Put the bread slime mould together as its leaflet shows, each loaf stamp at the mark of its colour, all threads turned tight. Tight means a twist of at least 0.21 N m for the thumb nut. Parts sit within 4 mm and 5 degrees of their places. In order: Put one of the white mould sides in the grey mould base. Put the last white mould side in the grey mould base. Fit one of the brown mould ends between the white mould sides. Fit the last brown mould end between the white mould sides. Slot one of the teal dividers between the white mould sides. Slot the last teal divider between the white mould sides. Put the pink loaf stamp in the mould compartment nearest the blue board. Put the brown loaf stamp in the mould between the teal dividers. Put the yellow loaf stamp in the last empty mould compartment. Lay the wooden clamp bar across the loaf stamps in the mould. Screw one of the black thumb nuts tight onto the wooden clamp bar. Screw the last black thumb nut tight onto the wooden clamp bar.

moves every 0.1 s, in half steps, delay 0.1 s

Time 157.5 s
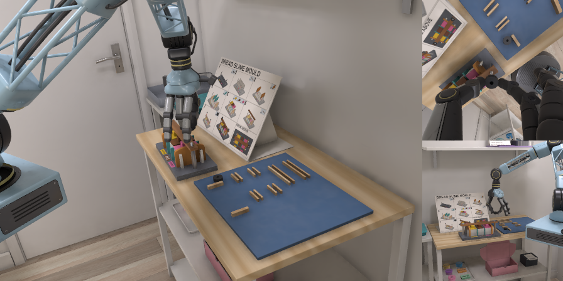C525 R472615532500600500466500406024t500473676i530594676m500520678r470596676e467493428

hold
hold
R498500500500496500500
R498500500500490500500
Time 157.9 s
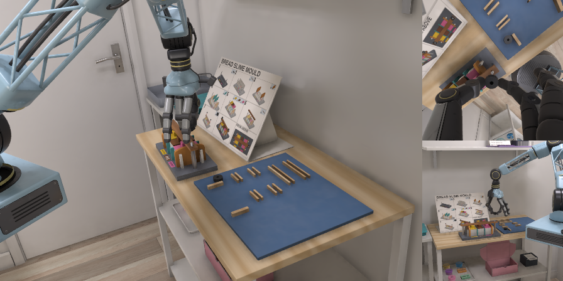C525 R472615532500600500466500406024t500473676i530594676m500520678r470596676e467494429

R498500500500486500500
R498502498500484500500
R498502498500486500500
R498504498500488500500
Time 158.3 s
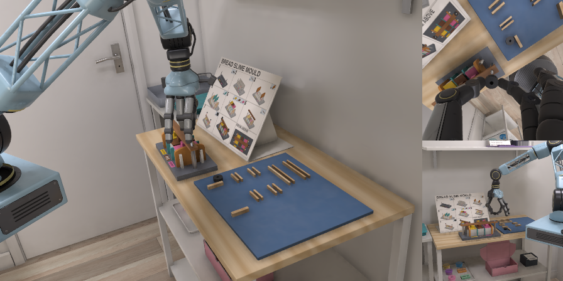C525 R471615532500600500476500403024t500473676i530594676m500520678r470596676e468495429

R500518500
R500536500
R500540500
R498534500
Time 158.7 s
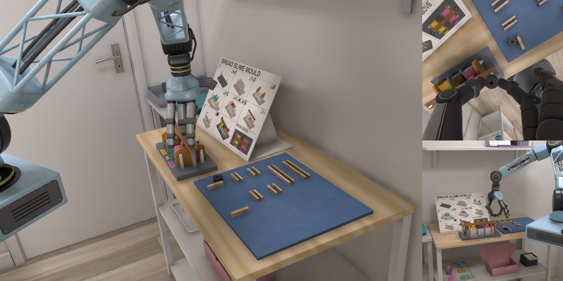C525 R471620532500600500479500402024t500473676i530594676m500520678r470596676e469497429

R498522500
R500512500
R502504500
hold
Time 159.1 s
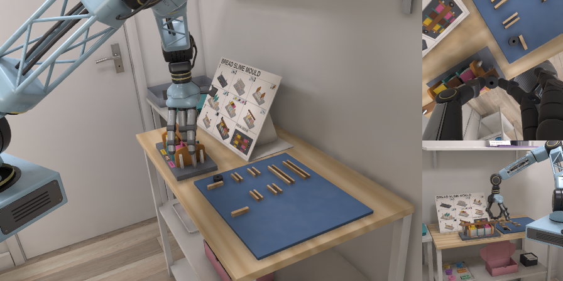C525 R471624532500600500479500402024t500473676i530594676m500520678r470596676e471499431

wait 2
R500500500
R498504502
R498508502m500481492r500499500
R500512500
R500512500
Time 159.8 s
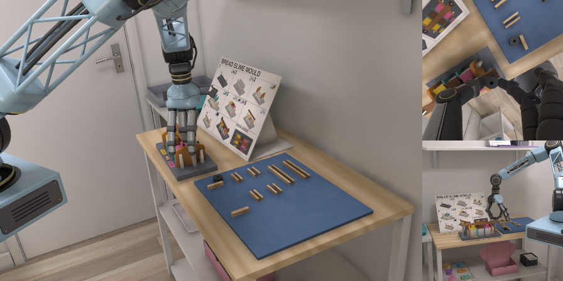C525 R471625532500600500479500402024t500473676i530594676m500520678r470595676e471499431

R500508500
R500504500
hold
hold
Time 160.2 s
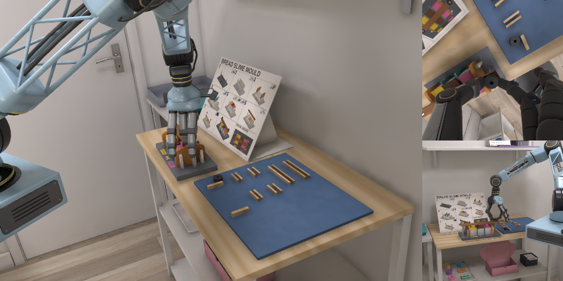C525 R471627532500600500479500402023t500473676i530594676m500520678r470595676e472500432

R500500500
R500502500
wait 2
R502500502500504500500t500514496i500501500m500478491e502504498
R502500502500514500500t500516495m500475489e500500502
R502500502500542500500
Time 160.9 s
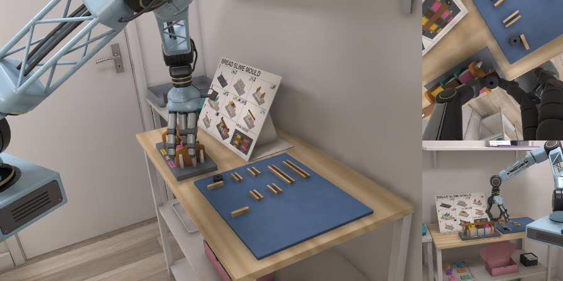C525 R471627532500600500477500403023t500474676i530595676m500520678r470595676e472500432

R502500502500572500500m500474489
R502500502500592500500e471462525
R502500502502598500500
R502500502500600498500e469462527
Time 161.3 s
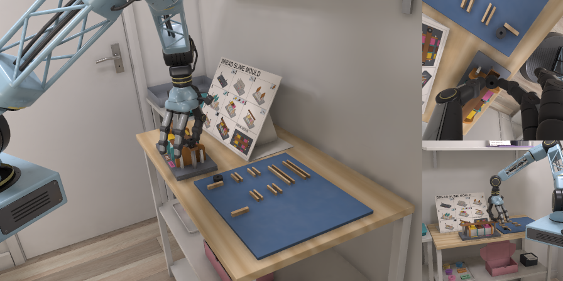C525 R471627533499600500433499426023t500474676i530595676m500520678r470595676e468495435

R502500502500598498500
R502500500500598500500
R502500500502600500500
R502500500500602500500
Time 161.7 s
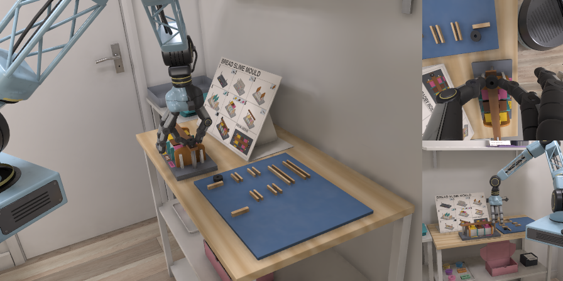C525 R471627533500600500401500486023t500474676i530595676m500520678r470595676e462488441

R502500500500604500500
R502500500500604500500e463470534
R502500498500602500500
R502500498500602500500
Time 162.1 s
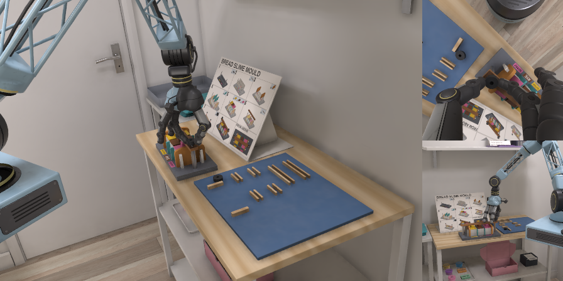C525 R471627533500600500417500555023t500474676i530595676m500520678r470595676e453480449

R500500498500602500500
R500500498500604500500
R500500498500606500500e462478536
R500500498500582500500
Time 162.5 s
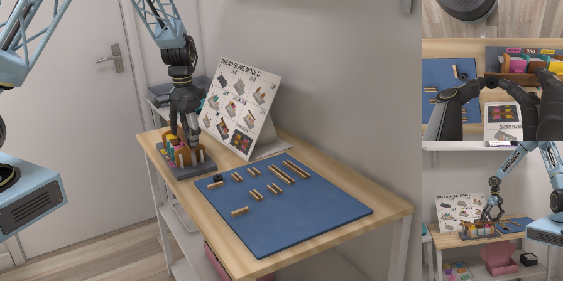C525 R472627533500600500475500597023t500474676i530595676m500520678r470595676e445475456

R498500498500540500500
hold
hold
R500500498500542500500
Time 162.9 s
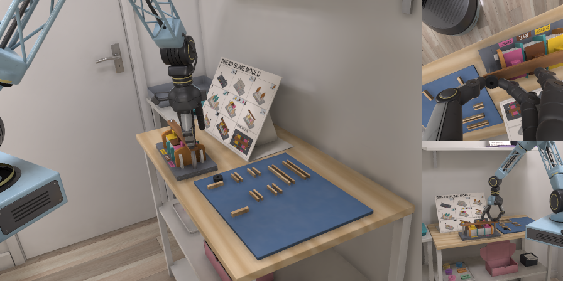C525 R472627533500600500502500600023t500474676i530595676m500520678r470595676e442473459

R500500496500584500500
R500500496500606500500
R500500496500606502500
R498500496500608502500e469490531
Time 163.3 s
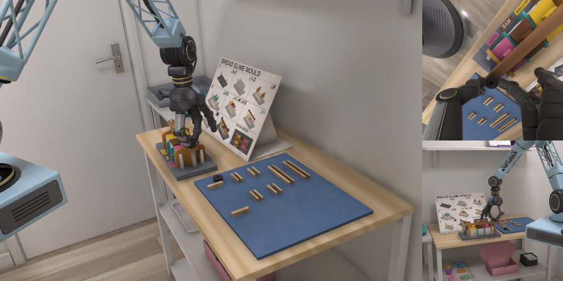C525 R472627533500600501555499584023t500474676i530595676m500520678r470595676e437471464

R498500498500608500500
R498500498500608500500
R498500498500606500500
R496502498500606500500
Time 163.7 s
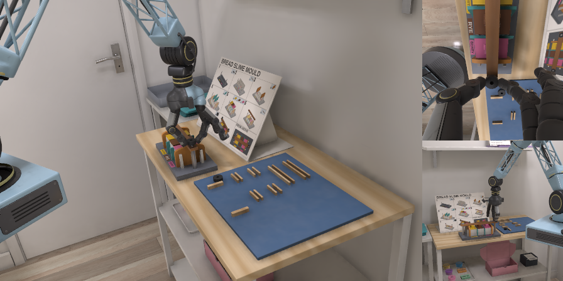C525 R472627533500600500598500522023t500474676i530595676m500520678r470595676e430469471

R496500500500606500500
R496500500500606500500e471498531
R498500500500606502500
R498502500500608502500
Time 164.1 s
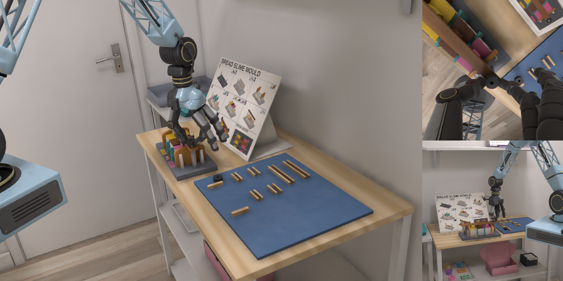C525 R472627532500600500586500449023t500474676i530595676m500520678r470595676e423468478

R498502502500608500500
R498500502500606500500
R498500502500606500500
R500502502500606500500
